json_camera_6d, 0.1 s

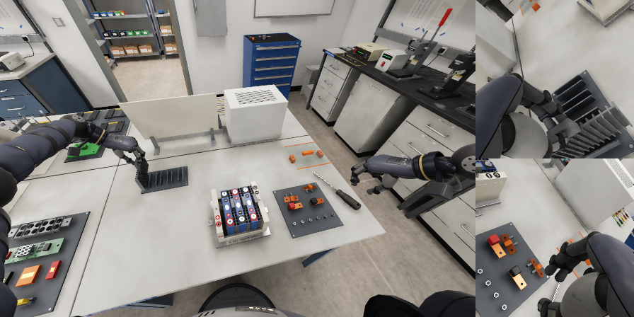R 381 83 510, 0 67 74, -62 -59 53, 27, tips 15 26 124, 24 68 125, 6 68 125, -10 40 66, -21 39 60. L -421 14 697, 4 66 75, -97 19 -12, 7, tips 15 -36 125, 24 -58 126, 6 -57 125, -10 -40 60, -21 -40 54. Base. Camera 677, 0 -67 -74
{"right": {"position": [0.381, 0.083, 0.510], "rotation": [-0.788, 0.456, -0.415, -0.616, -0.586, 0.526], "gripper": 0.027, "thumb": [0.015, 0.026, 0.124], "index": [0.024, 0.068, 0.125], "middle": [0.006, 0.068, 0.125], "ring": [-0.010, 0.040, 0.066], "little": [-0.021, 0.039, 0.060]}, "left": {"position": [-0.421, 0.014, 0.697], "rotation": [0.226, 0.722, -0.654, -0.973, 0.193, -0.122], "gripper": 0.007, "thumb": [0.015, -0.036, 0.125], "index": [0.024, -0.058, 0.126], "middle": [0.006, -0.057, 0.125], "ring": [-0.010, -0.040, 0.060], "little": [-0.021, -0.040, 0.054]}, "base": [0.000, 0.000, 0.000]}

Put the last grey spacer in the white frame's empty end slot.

{"right": {"position": [0.381, 0.083, 0.510], "rotation": [-0.788, 0.456, -0.415, -0.616, -0.586, 0.526], "gripper": 0.028, "thumb": [0.015, 0.025, 0.124], "index": [0.024, 0.068, 0.125], "middle": [0.006, 0.068, 0.125], "ring": [-0.010, 0.040, 0.066], "little": [-0.021, 0.039, 0.060]}, "left": {"position": [-0.392, 0.013, 0.676], "rotation": [0.224, 0.721, -0.656, -0.974, 0.194, -0.120], "gripper": 0.000, "thumb": [0.017, -0.054, 0.118], "index": [0.022, -0.049, 0.123], "middle": [0.006, -0.049, 0.121], "ring": [-0.010, -0.041, 0.058], "little": [-0.021, -0.040, 0.052]}, "base": [0.000, 0.000, 0.000]}
